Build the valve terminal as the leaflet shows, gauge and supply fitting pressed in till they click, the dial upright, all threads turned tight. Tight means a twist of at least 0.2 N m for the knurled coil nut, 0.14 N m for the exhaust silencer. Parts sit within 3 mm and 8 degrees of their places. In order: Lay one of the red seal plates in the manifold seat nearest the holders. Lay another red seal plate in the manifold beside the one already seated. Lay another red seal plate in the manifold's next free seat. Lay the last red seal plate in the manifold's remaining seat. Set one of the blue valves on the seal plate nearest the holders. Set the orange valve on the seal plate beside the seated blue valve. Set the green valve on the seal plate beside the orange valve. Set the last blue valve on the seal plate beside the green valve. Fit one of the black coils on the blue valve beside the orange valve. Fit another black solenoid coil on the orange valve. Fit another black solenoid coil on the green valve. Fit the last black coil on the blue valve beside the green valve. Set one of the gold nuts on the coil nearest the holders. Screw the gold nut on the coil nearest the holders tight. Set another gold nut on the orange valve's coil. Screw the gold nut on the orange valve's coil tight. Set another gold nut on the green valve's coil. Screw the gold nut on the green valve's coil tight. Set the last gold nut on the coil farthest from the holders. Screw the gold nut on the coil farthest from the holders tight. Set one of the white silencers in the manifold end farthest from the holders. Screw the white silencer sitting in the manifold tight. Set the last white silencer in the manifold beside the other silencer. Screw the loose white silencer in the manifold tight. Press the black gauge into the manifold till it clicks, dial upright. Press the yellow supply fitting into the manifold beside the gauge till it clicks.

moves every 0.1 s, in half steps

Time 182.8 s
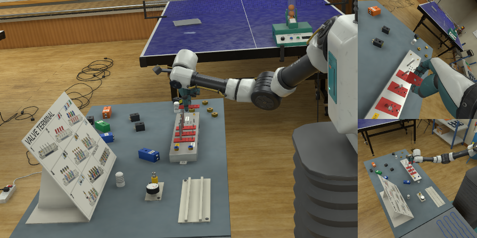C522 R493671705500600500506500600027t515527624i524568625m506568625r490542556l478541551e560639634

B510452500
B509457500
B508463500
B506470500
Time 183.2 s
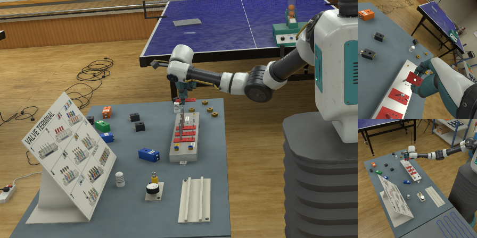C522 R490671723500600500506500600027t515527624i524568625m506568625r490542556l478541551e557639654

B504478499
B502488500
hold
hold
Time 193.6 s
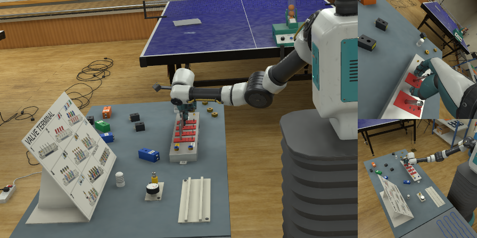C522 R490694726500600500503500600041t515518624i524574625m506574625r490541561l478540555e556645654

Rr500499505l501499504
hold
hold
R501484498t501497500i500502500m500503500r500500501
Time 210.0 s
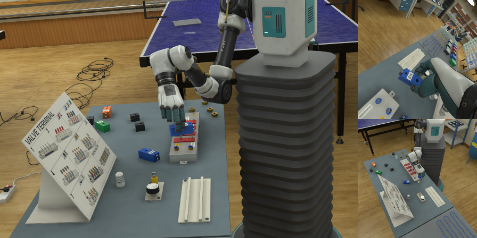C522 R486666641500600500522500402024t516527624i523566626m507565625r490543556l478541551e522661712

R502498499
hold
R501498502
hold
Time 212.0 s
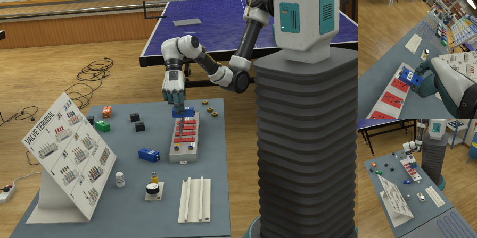C522 R488667682500600500495500400024t515527624i523566625m507566625r490543556l478541551e542661741

hold
hold
hold
hold
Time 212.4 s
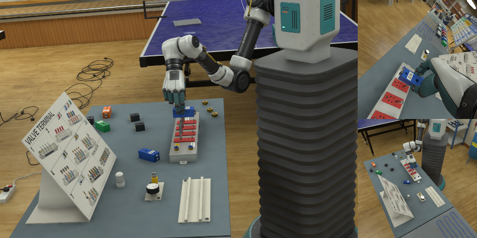C522 R488667682500600500495500400024t515527624i523566625m507566625r490543556l478541551e542661741

R499500502t502534486i499482494
R497506503
R497510503
R499512502
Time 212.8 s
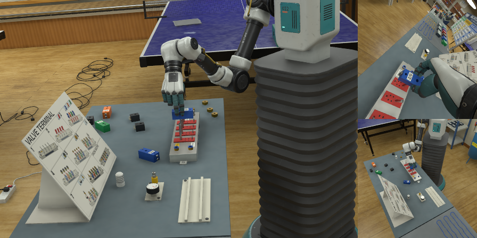C522 R487669683500600500495500400024t514527624i525565625m507566625r490543556l478541551e542661742

R502510499
R504506499
hold
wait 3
Rt505535486
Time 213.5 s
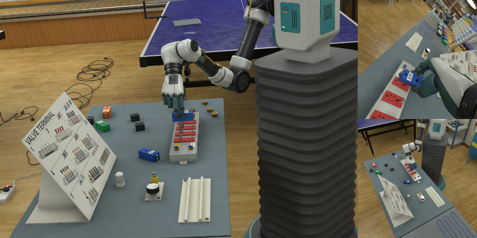C522 R487671683500600500495500400024t514527624i525565625m507566625r490543556l478541551e543662743

hold
hold
hold
hold
R501500498500504500500
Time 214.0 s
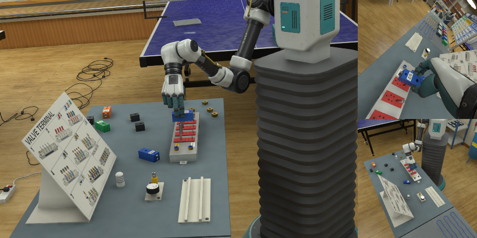C522 R487671683500600500495500400024t515527624i525565625m507566625r490543556l478541551e543662743

R499504496500510500500
R501506498
R502504499
R502504499
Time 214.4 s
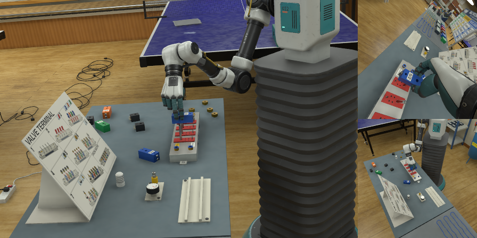C522 R486672682500600500490500400024t515527624i525565625m507566625r490543556l478541551e544663743

R502506499
R504506501
R504504501
R504502499
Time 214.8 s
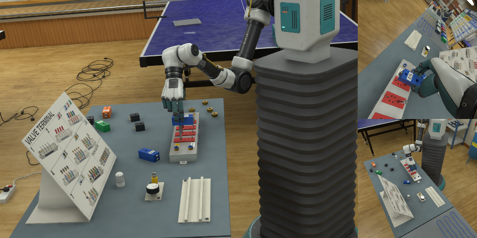C522 R486674682500600500490500400024t515527624i525565625m507566625r490543556l478541551e545663743

Rt506535485i496483494
R502496499
hold
hold
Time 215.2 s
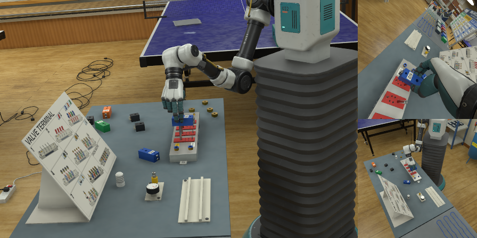C522 R486675682500600500490500400024t516527624i524566626m507566625r490543556l478541551e545663743

hold
R502504499
R502512501
R504510501
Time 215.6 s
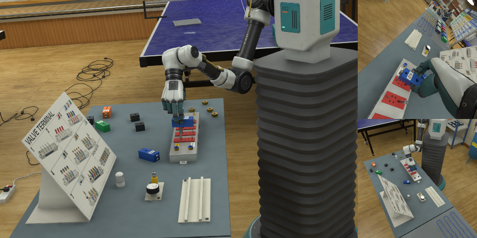C522 R486676682500600500490500400024t516527624i523566626m507566625r490543556l478541551e545663744

Rt503534486i498481494
hold
hold
R502510499
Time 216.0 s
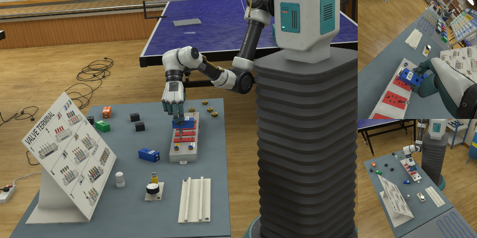C522 R486677682500600500490500400024t516527624i524566626m507566625r490543556l478541551e546664744

R502526499
R502532499
R502532499
R504528501
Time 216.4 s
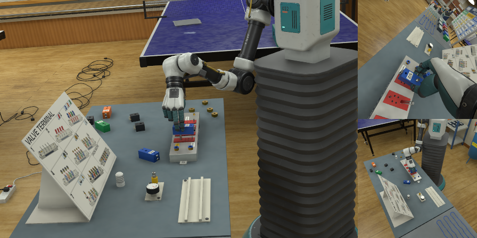C522 R486684682500600500490500400024t516527624i525566626m507566625r490543556l478541551e547665745

R504522501
R502516499
R502512499
R504512501
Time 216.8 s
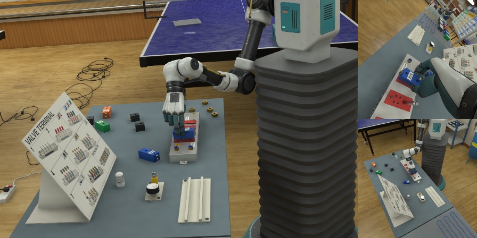C522 R486687682500600499490499400024t516527624i525566626m507566625r490543556l478541551e548665746

R504516501502500499500
hold
hold
R504506501
R504498501
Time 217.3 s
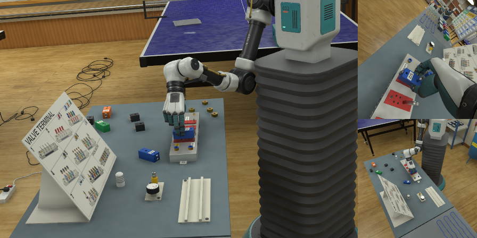C522 R486688682499600500490499400024t516527624i525566626m507566625r490543556l478541551e548665746

R504496501502494499500
R504496501500488500500
R502500499500490500500
R502506499
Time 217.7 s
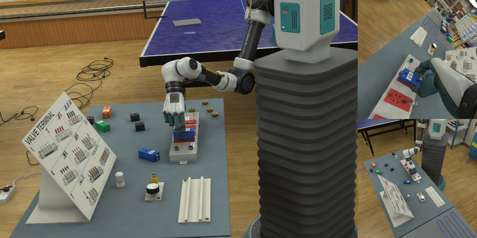C522 R486688682500600500496500400024t516527624i525566626m507566625r490543556l478541551e547665746

R502508501
R502506501
hold
hold
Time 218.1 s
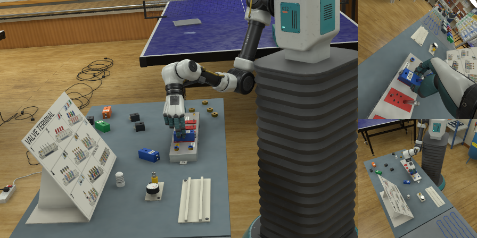C522 R486690683500600500496500400024t516527624i525566626m506566625r490543556l478541551e547665747

Rt501527491i498486496m498487495
Rt500509498i499495499m499495499
Rt500499500i500501500m500501500
Rt500497500i500503500m501503500
Rt500495500i500505500m501505500
Rt500493499i499508499m500508499r500498504l500499503
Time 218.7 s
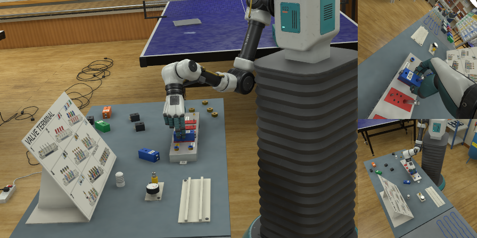C522 R486690683500600500496500400033t516522624i525570626m507570626r490543556l478541551e547665747

Rt500495500i499506500m500506500
Rt499498500i499503500m499503500r500498507l501498506
Rm499500500r500500504l500499503
R504486499i500499499r500500503
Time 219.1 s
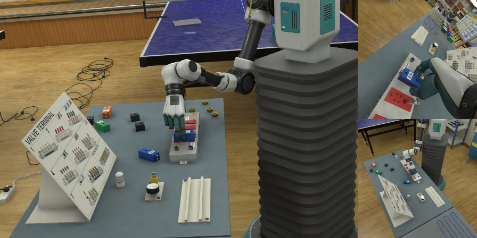C522 R486690683500600500496500400041t515519624i523575626m506575625r490541562l478539556e547665747

R502472499t500501500r500500502l500500502
R502450499i500499500
R502434499r500500502
R502430499r500500502l501500502
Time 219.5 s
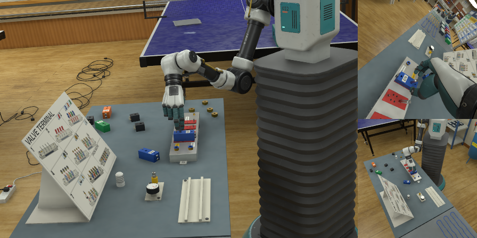C522 R486679683500600500496500400039t515520624i523574626m506574625r490541564l478539558e545664745

R504438499
R504456499r500499501
R504472499
R502484499
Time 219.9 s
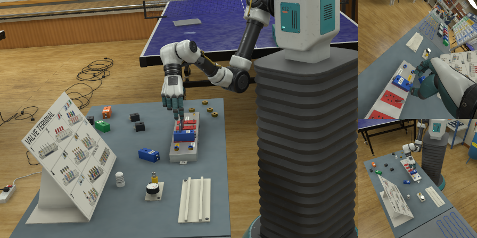C522 R486671682500600500496500400039t515520624i523574626m506574625r490540566l479539559e542662742

hold
hold
hold
R492498515501506502500t500498500i500503500m500502500
R478498533501512502500
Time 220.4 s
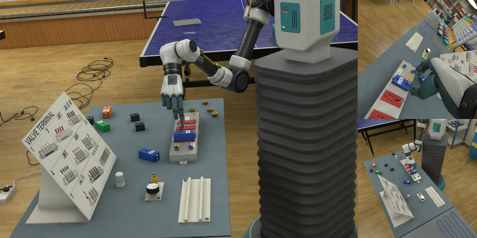C522 R486671683500600500496500400039t515520624i523574626m506574625r490540566l479539559e541662743

R456496559500524500500t500498500
R435496582498534501500
R425498597498540501500
R421498600500540500500
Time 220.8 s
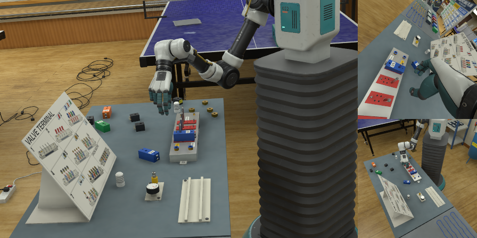C522 R473671700500600500472500404043t515518624i523576626m506576625r490540566l479539559e533661765

R423496597500542500500
R423496597500542500500
R423496599500542500500
R422496602500542500500
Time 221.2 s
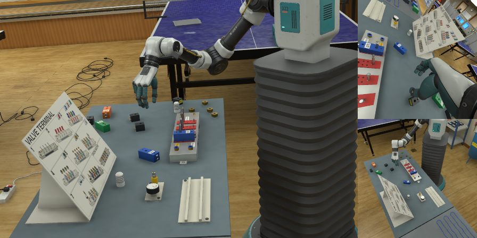C522 R455671722500600500444500417044t515518624i523577626m506576625r490540566l479539559e524651790

R419498600499542502500
R421498598499542502500
R421496600500542500500
R421496600500542500500
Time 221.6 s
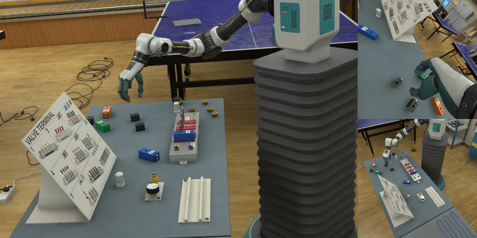C522 R438671744500600499421500439044t515518624i523577626m506576625r490540566l479539559e520638805

R421496598501540502500
R421498598502540501500
R421500598502542501500
R424508595501540502500
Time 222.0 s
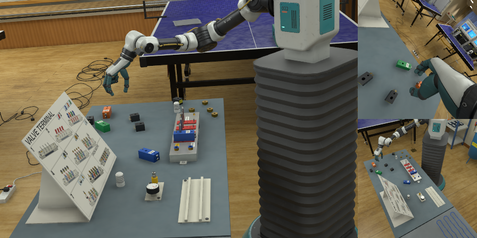C522 R420671766500600500406500466044t515518624i523577626m506576625r490540566l479539559e516632807

R436532579501534502500
R450556561502526499500
R472568534502516499500
R489564513502508501500
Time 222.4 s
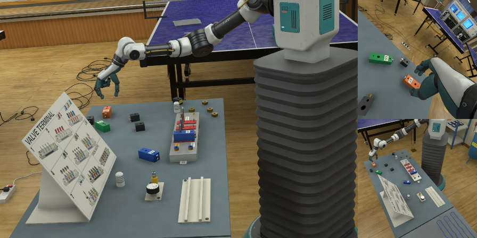C522 R409681780500600499401500486044t515518624i523577626m506576625r490540566l479539559e513635797

R499548502
R504528499
R506510498
hold
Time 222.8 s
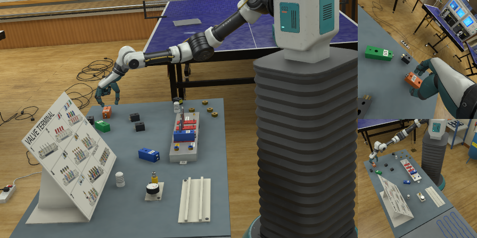C522 R408689781500600500401500487044t515518624i523577626m506576625r490540566l479539559e513638793

hold
hold
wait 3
R502486499
R502474499500502500500
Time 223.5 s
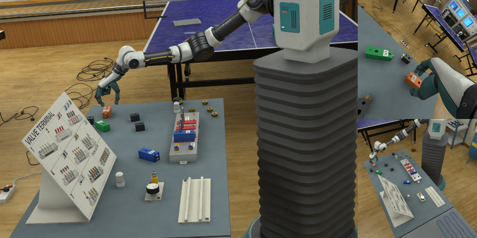C522 R408689781500600500401500487044t515518624i523577626m506576625r490540566l479539559e513637793

R498452509500506500500
R496436518500510500500
R492428525500512500500
R490436525499512498500
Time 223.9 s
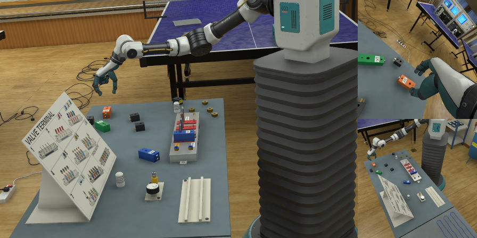C522 R406675785500600500400500494044t515518624i523577626m506576625r490540566l479539559e511633797

R493452521500510500500
R499470511500508500500
R502484506
hold
